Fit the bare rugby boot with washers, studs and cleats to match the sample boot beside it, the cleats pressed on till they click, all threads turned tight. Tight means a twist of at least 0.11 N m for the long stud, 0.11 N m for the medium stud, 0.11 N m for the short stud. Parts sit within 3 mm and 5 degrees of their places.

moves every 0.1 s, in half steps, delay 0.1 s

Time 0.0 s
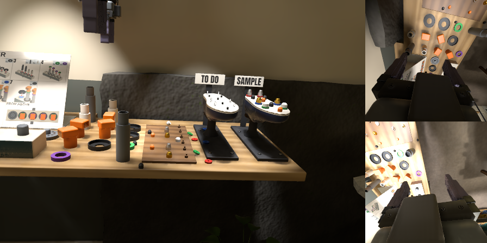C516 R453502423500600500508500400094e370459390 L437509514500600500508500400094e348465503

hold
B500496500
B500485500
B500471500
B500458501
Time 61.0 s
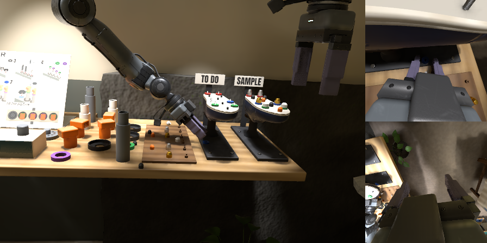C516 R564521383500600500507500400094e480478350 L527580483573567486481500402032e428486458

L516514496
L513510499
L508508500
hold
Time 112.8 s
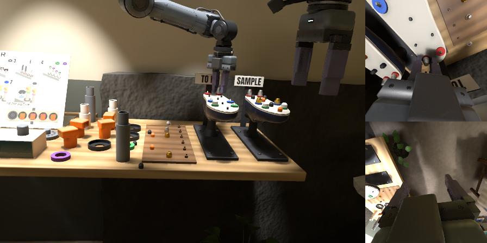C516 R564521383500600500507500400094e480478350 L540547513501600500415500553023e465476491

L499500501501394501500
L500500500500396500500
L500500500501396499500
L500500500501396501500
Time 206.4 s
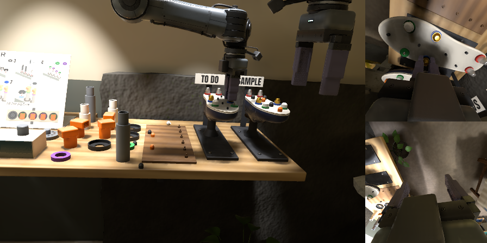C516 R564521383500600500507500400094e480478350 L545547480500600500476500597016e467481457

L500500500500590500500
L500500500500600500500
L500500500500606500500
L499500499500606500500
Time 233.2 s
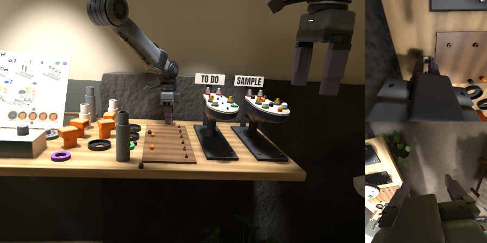C516 R564521383500600500507500400094e480478350 L494586538507600499488500401016e447485474

L492478497513518513500
L493488496517526520500
L490498499520532526500
L492502500518534527500
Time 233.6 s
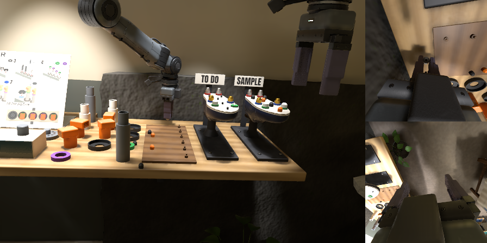C516 R564521383500600500507500400094e480478350 L493581538498600508475507403016e441486472

L492504500517532528500
L493504501515532530500
L493506501514532531500
L493506501513530533500
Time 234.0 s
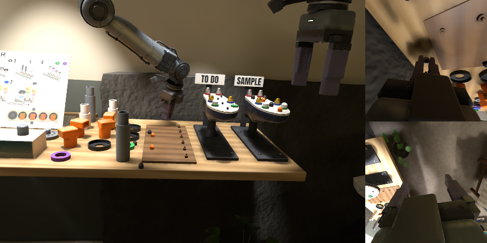C516 R564521383500600500507500400094e480478350 L491582538482596522452512413016e437484481

L494504503510526533500
L496502504507522527500
L497504503506518520500
L496508501503510514500
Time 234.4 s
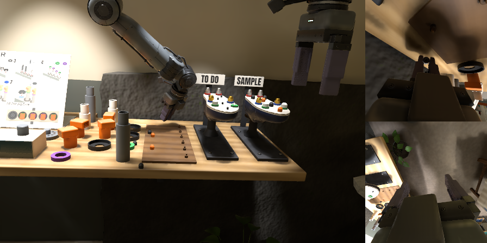C516 R564521383500600500507500400094e480478350 L490583538465586538431504428016e443481489

L500510500501504507500
hold
L501502499500502500500
L499500499
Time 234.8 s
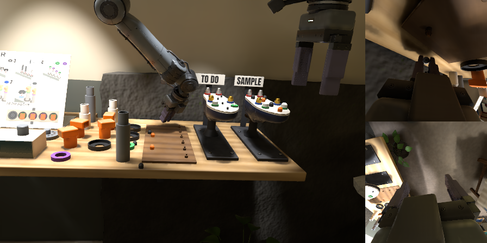C516 R564521383500600500507500400094e480478350 L489584539462583541427500431016e447481489

hold
hold
hold
L500504500
L500508500
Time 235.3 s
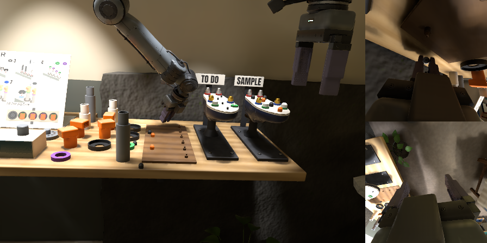C516 R564521383500600500507500400094e480478350 L489584539462583541427500432016e447481489

L501510499
L501510499
L500510500
L500508500
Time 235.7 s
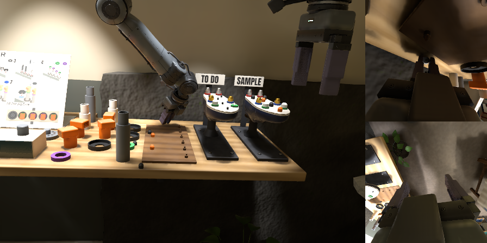C516 R564521383500600500507500400094e480478350 L489586539462583541427500432016e449481489

hold
L500502500
hold
hold
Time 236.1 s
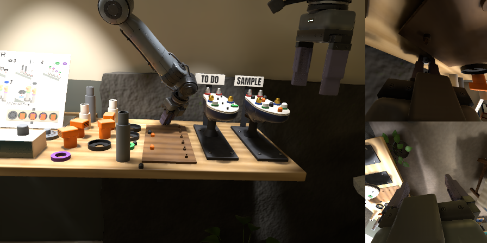C516 R564521383500600500507500400094e480478350 L489587539462583541427500432016e450480489

L500502500500500500510
L500502500500500500508
hold
hold
hold
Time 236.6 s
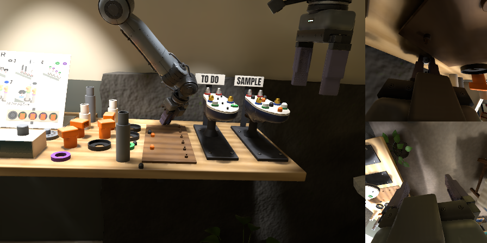C516 R564521383500600500507500400094e480478350 L489587539461583541427500432019e451480489

hold
hold
hold
L499498501494500494500
L499496501487500487500
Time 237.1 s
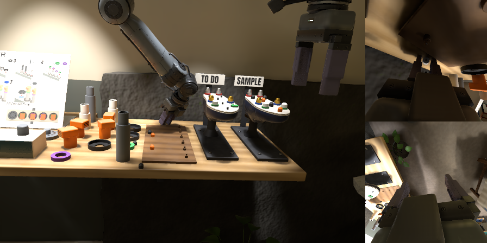C516 R564521383500600500507500400094e480478350 L490588538462583541427500432024e451480488

L494500503480500483500
L497504503476500479500
L499502504475500474500
L497502506475500474500
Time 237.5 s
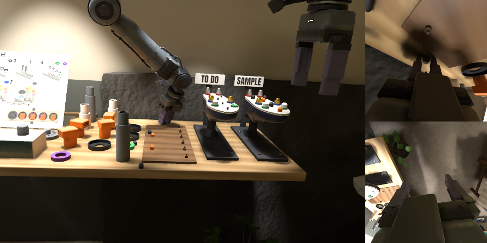C516 R564521383500600500507500400094e480478350 L489588539475593527427500432024e442482488

L496502504475500477500
L499502501475500477500
L499502501479498479500
L499504501483498483500
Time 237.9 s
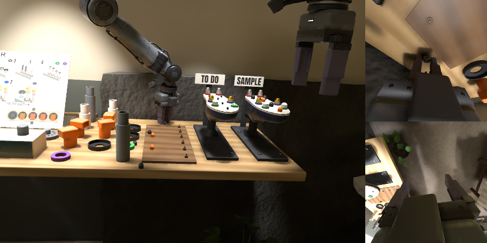C516 R564521383500600500507500400094e480478350 L488588540492599508427500432024e438483484

L499502501490500490500
hold
hold
L500500500500500500485
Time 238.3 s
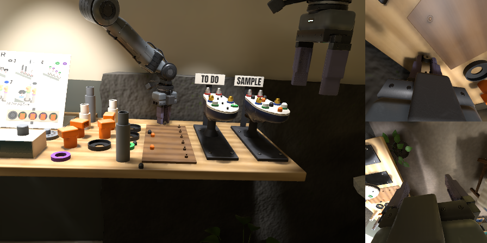C516 R564521383500600500507500400094e480478350 L488588540499600502427500432024e438483484

hold
L500500500
hold
hold
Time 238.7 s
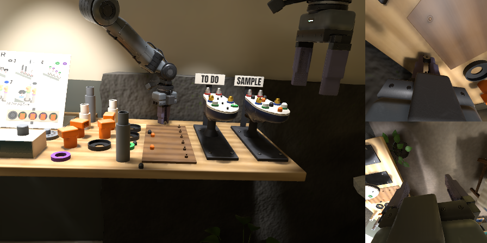C516 R564521383500600500507500400094e480478350 L488588540499600502427500432016e438483484

hold
L501488499
L501474496501500501500
L501472487508504503500
L503476477517510503500
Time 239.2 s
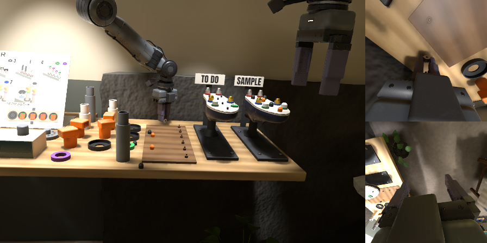C516 R564521383500600500507500400094e480478350 L488584539498600503427501432016e437484483

L503484475524516504500e448502479
L503490477530518507500
L504494482531518509500
L503496483530518510500
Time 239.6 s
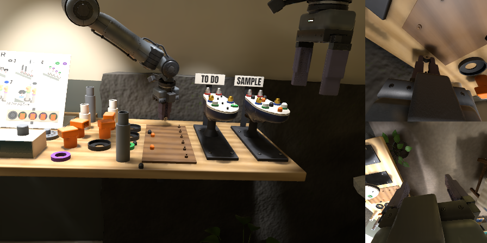C516 R564521383500600500507500400094e480478350 L489581534495597523419510442016e426484479

L503496483530518510500
L502496482531518511500
L502498482531518514500
L503498483530516516500
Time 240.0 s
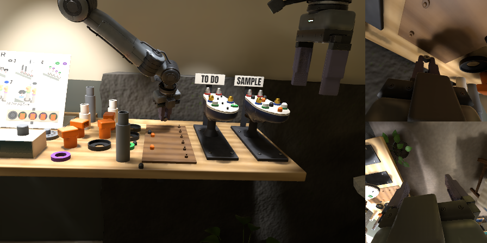C516 R564521383500600500507500400094e480478350 L489580530492588546411515457016e421480488

L503496483530516516500
L500496483530516516500
L500496483528514517500
L502498479530514519500
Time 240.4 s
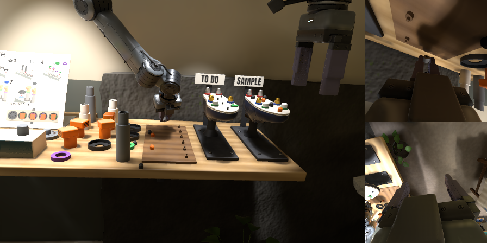C516 R564521383500600500507500400094e480478350 L490579527490574566405512472016e430479495

L503498477530512519500
L503500477527510519500
L503502480521508516500
L504504484518506513500
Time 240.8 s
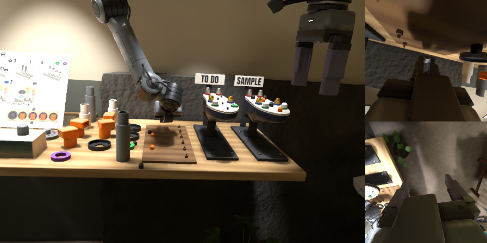C516 R564521383500600500507500400094e480478350 L490579522487557581402504482016e445480491

L501508490511504509500
L500512494504502504500
hold
hold
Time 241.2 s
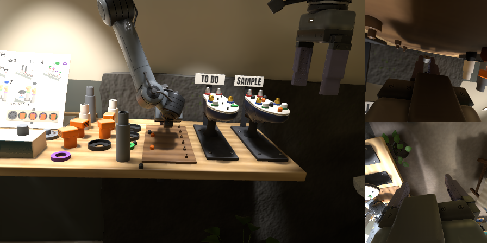C516 R564521383500600500507500400094e480478350 L491581521486550586401500484016e451482483

hold
L500502500
L500506500
L500508500
L500510500
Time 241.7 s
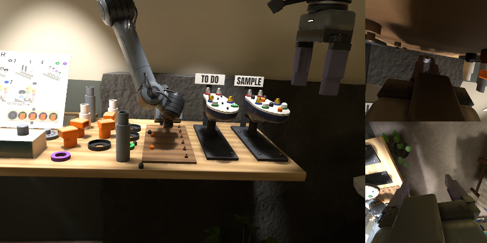C516 R564521383500600500507500400094e480478350 L491581521486550586401500484016e452482482

L500510500
L500508497
L500508500
hold
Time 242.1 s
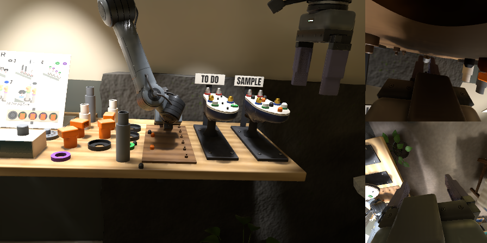C516 R564521383500600500507500400094e480478350 L491584520486550586401500484016e453483480

L500502500
hold
hold
L500500500
hold
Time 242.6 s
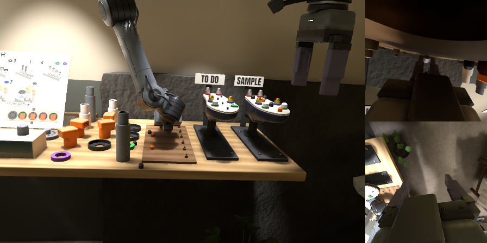C516 R564521383500600500507500400094e480478350 L490584521486550586401500484016e453483479

hold
hold
L500500500500500500510
L500500500500500500508
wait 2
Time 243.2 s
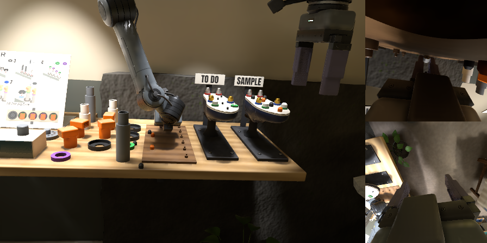C516 R564521383500600500507500400094e480478350 L490584521486550586401500484019e453483479

hold
hold
hold
hold
L501490493
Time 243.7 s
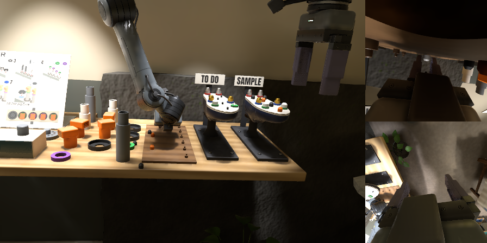C516 R564521383500600500507500400094e480478350 L490584521486550586401500484024e453483479

L503482486500500497500
L501478487496494490500
L500480492490488482500
L500486497486480469500
